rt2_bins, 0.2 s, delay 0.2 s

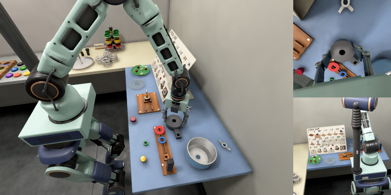R 491 -6 831, 0 0 -100, 87 -49 0, 82. Base. Camera 320 -415 1435, 6 71 -70, 99 -14 -5

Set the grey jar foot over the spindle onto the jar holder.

0 127 129 139 128 128 128 116 128 128 128
